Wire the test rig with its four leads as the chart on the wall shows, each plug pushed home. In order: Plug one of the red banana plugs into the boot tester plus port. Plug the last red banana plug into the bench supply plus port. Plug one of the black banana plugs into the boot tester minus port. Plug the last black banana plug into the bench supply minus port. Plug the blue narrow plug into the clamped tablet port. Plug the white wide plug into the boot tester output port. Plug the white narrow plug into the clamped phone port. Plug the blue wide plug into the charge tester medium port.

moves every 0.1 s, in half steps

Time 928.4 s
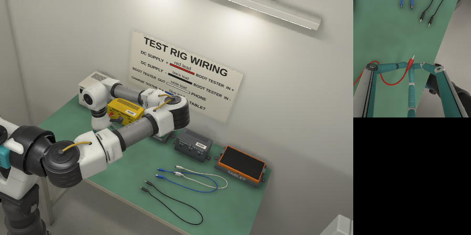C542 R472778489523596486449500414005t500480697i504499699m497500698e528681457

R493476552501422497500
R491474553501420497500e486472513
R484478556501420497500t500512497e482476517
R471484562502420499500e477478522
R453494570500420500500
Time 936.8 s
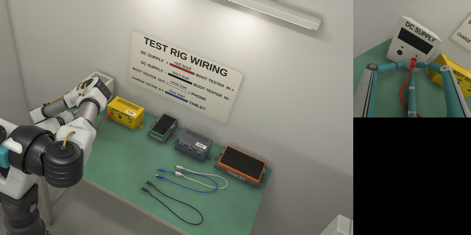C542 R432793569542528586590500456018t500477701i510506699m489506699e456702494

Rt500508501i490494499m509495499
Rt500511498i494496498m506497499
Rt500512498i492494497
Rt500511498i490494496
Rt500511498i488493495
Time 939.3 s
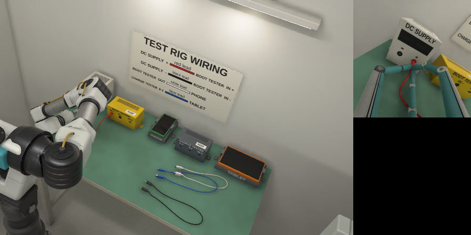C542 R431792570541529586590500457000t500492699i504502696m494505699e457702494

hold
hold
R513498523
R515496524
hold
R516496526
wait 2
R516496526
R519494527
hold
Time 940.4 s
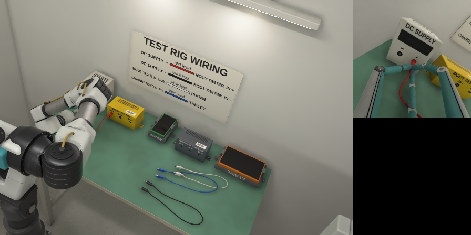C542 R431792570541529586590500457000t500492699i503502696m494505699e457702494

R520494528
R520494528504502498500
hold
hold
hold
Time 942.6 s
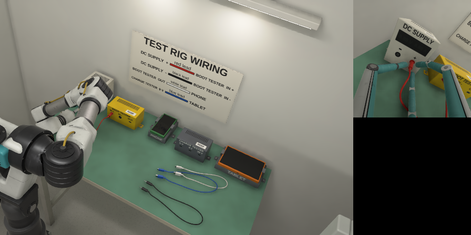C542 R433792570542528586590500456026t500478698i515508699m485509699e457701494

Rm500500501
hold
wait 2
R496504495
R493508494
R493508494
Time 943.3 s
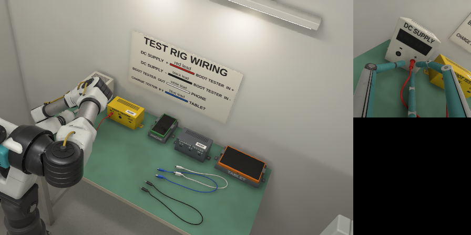C542 R432792570542527586590500456028t500473699i516508699m485509699e457702494

hold
hold
hold
Rt500508501i491495499m509495499
Rt500507501
Rt500508501i491495499m509495499
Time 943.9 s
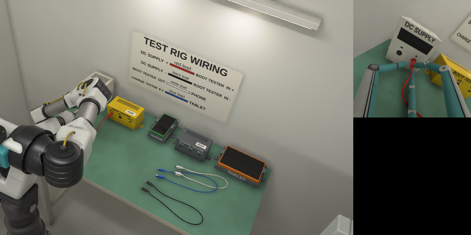C542 R432793570542527586590500456014t500480700i509505699m491505699e456703494

Rt500510499i492496499m506497499
Rt500510499i490496498
Rt500511499i489496498m504498499
Rt500510498i487495496m507496498
Rt500512497i487493495m510495496
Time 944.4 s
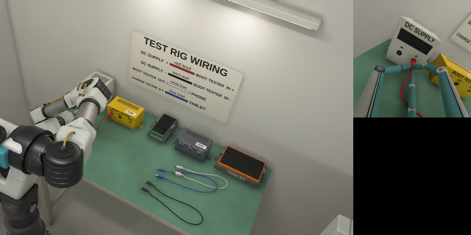C542 R432793569542527587590500456004t500490700i505505700m493504700e456703494

Rt500514496i487492494m514492494
Rt500515495i488490494
Rt500516494i488489494
Rt500516494i489488494m513491494
hold
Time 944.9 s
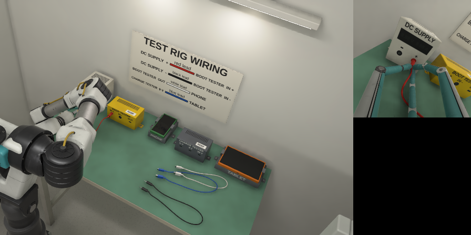C542 R432793569542527587590500456002t500492700i505505700m494505699e456703494

hold
R499496503
R500494504
R503494505
R504494509
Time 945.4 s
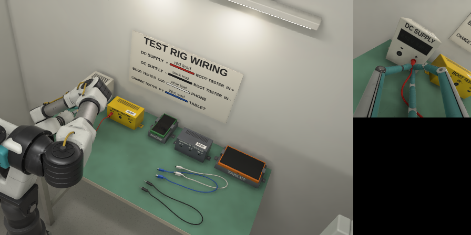C542 R432792570542527587590500456002t500492700i505505699m494505699e456702494

R506496513
R508496516
R511496519
R512496521t500505499m504496498
R515496524t500508497m507493496
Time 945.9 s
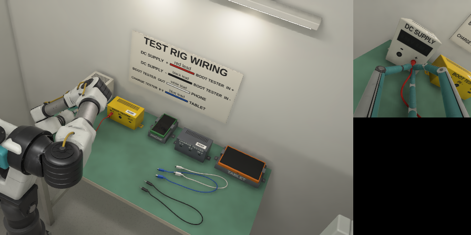C542 R432792571542528587590500456003t500492700i504505699m493505699e457702494

R515496524t500511496m509490495
R511496519t500514494m512488494
R511496519t500516494i493491497
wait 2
R509496514
R506496508
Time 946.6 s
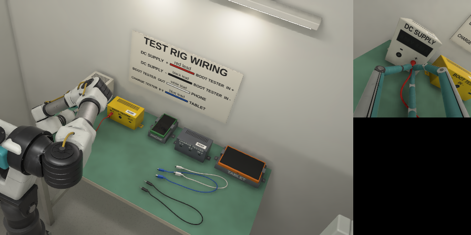C542 R432792571542528586590500457002t500493699i504506698m493504699e457702494

R504496505
R503496501
R502496499
hold
Rt500506499m507495497
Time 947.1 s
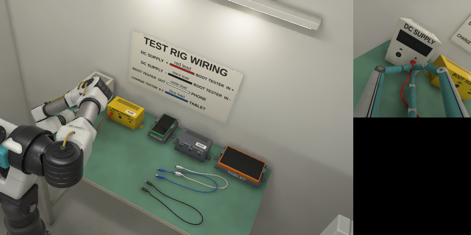C542 R432792571542528587590500456002t500493699i504505699m493504699e457702494

Rt500509499m511493496
Ri494492497m512491494
Rt500512497i495493498m513490494
Rt500494499i507504500m504495496
Rt500495498i506504499m500498497
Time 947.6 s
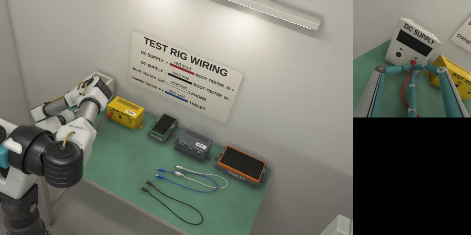C542 R432792571542528587590500456004t500490700i506505698m493504699e457702494

Rt500495498i506503498m495500498
Rt500495498i505503500m492503500
Rt500493499i501501501m491506502
Rt500489501i500500502m497503502
Rt500487502i499498501m502500501
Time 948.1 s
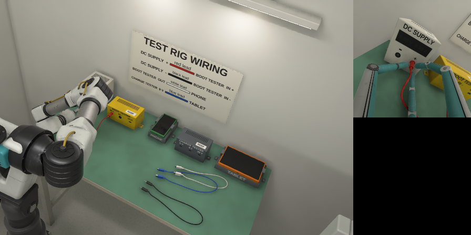C542 R433792571542527586590500456023t500478698i511509699m485509700e457702494

Rt500488502
Rm503498500
hold
hold
R493494485493496494500
R487488473486490489500
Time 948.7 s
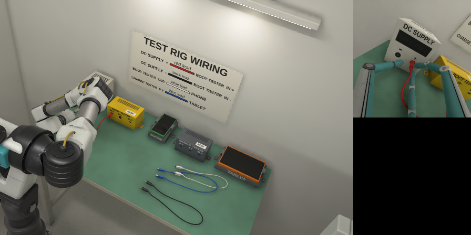C542 R433792571542528586590499457026t500469700i511507699m488507699e457701494

R483478464477484480500
R481472463469480470500e519450502
R482466466460480461500e521446502
R487464471453478456500
R502464466448478454500
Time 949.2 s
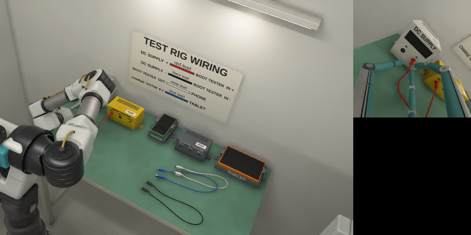C542 R430788564538538584592474470026t500469700i511507699m488507700e460692495

R522468457443476454500e548432493
R551476439440476457500e576434487
R577482423437476463500
R596486412435476469500
R604486406433476474500
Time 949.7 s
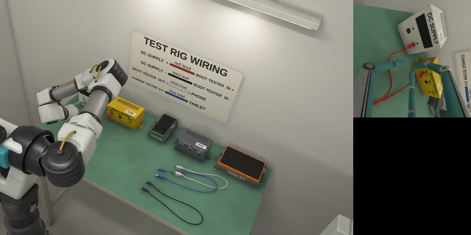C542 R440785552539559571582443502026t500469700i511507699m488507700e472677492

R609488401432476481500
R612488400434476486500
R615488401436476495500
R615488401440476499500e652460410
R615490401443478506500e673490389
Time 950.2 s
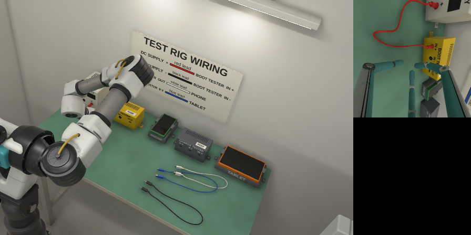C542 R462784531536581547573445540026t500469700i511507699m488507700e496662480

R615490400449478513500e692528363
R617492400455478517500e685542344
R617492400460478523500e673552323
R616492398467480524500e653554308
R615494396471482529500e633564293
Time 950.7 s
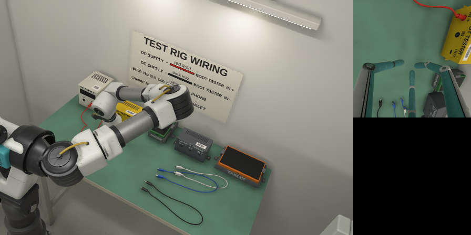C542 R484784511520595524571469564026t500469700i511507699m488507700e531668450

R615496396478482528500e612570281
R617494395483482530500e584566278
R617496395489482529500e562572273
R618496393495482527500e536568274
R617498391498482525500
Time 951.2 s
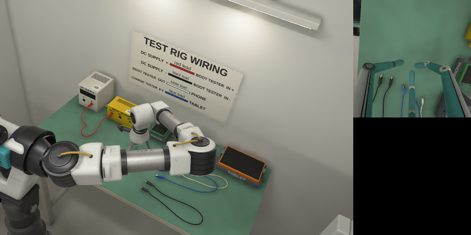C542 R505784490499599514566491574026t500469700i511507699m488507700e548681408

R615502392502482523500
R602512402503478521500
R588522413502476519500
R567526431502476514500
R551524448503480512500
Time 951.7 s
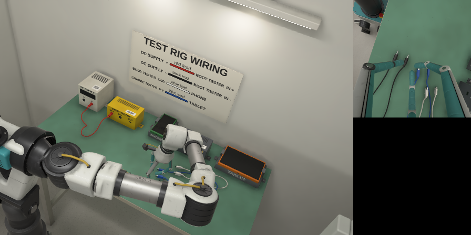C542 R524787471482597514556499583026t500469700i511507699m488507700e546690377

R530516469
R514508483
hold
hold
hold
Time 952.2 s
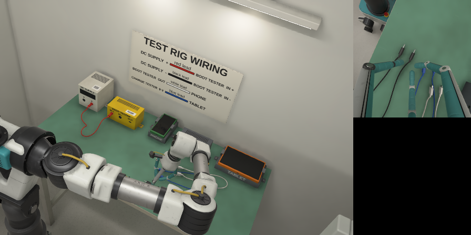C542 R528789467478597514551499586026t500469700i511507699m488507700e545692372

hold
Ri494496501m506497500
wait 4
Ri500500499
hold
hold
hold
R493506503500498500500
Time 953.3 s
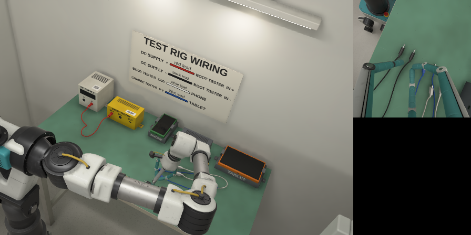C542 R528789467478597514551499586017t500469700i506503699m494504700e545692372

R488518508498496501500
R480532514498494501500
R477544517498492501500
R476550515
R479552512500494500500
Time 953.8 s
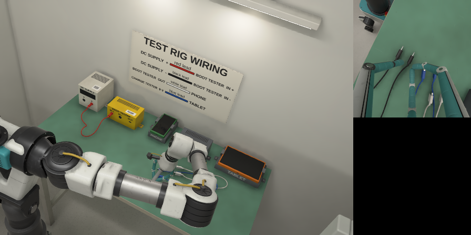C542 R525795470477597512548501588017t500469700i506503699m494504700e547691379

R484546508
R490536502
R494522501
hold
hold
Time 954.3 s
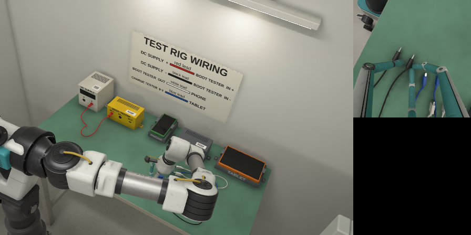C542 R523801471477597512547500588017t500469700i506503699m495503699e547692383

Rt500501500m500501502
Rm500502503
Rm501502502
Rt500503500i498499500m501500501
Rt500505500i496498500m503499501
hold
Rt500505500
R493510499t500506500
hold
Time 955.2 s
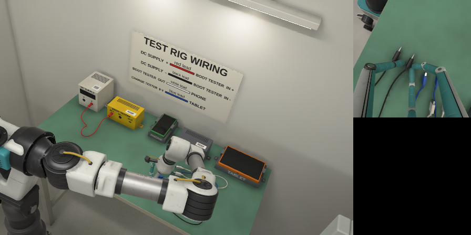C542 R524801471477597511547500588014t500471700i506502700m496502699e547692383

hold
Rt500507499
hold
hold
Rt500505500
hold
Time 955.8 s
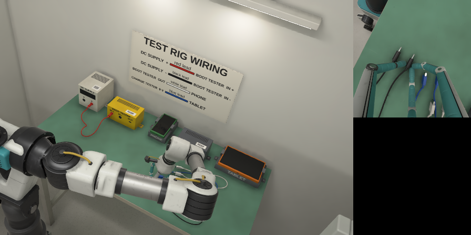C542 R523801471477597511547501588011t500476700i506502700m496502699e547692383

Rt500505500
Rt500506500
Rm500500501
R496510500t500507499
Rt500507499m500499500
hold
Rt500502500m501500500
Rt500511496i485493493m512493495
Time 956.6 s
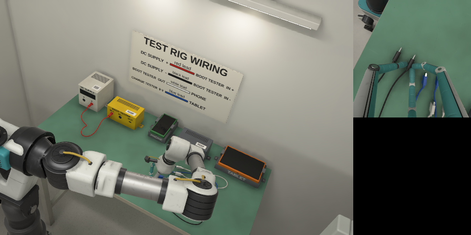C542 R523801471477597511547501588009t500479700i506502700m496502699e547692383

Rt500520493i474486487m523487489
Rt500527490i467482481m531482483
Rm530483484
hold
hold
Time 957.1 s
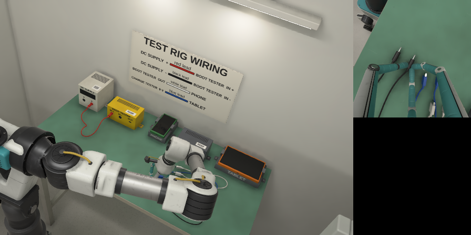C542 R523802471477597512547500588004t500482698i504501699m497501698e547692383

R491488500500502500500
R480472505500508500500
R455458517500518500500t500523492
R428450529500528500500t500516495i476488488m521488490
R396454542500538500500
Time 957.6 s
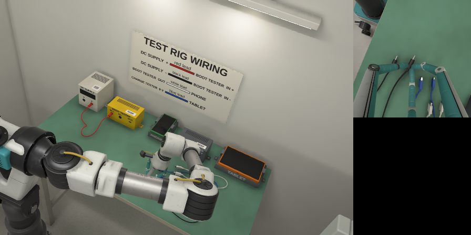C542 R517796474478597514555501583004t500482698i504501699m497502698e547692383

R375458554500546500500
R368464568501556502500t500516495
R371468579503564501500
R381474590503572501500e500476632
R390478595501576502500
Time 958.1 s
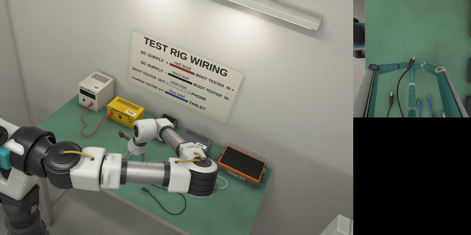C542 R494790489486597521583500556004t500482698i504501699m497502698e549689401

R397480601501580502500
R400480604501580502500
R403482605503582501500
R406482605503582501500e441488664
R411482603503582501500
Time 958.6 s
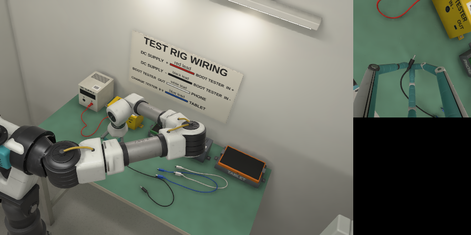C542 R476787509498597526600500506004t500482698i504501700m497502698e542685434

R418484604502582499500
R424486606502580499500
R433492608502578499500
R458508605504562498500
R486526594502546499500
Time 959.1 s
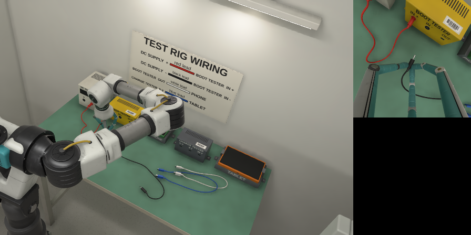C542 R465786530512596524590500457004t500482698i504501700m497502698e525686461

R507536576502528499500
R516534559
R512524536
hold
hold
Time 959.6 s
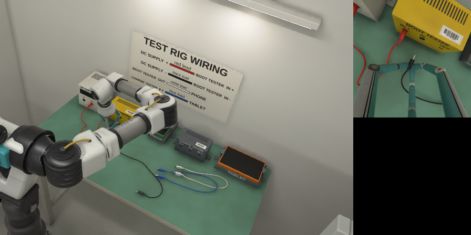C542 R468792540514596523586500449004t500482698i504501700m497502698e520691467

R498500501502500499500
hold
hold
R502498504
R505496511
R510496522502498499500
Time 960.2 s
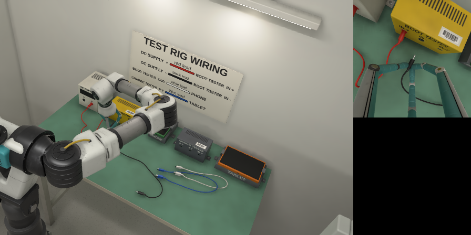C542 R469792541514596524586500449004t500482698i504501700m497502698e520691467

R514496531502496499500
R516496534
R517496536502496499500
R514496531
R512496525
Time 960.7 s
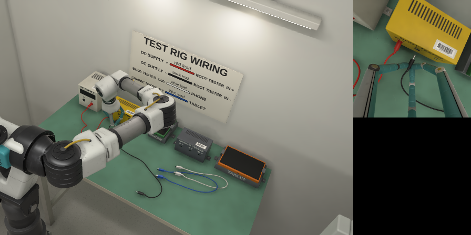C542 R472792547514596525587500451004t500482698i504501700m497502698e519691468

R508496518502500499500
R505498515
R503498512
R502498510
R502498510e495496504
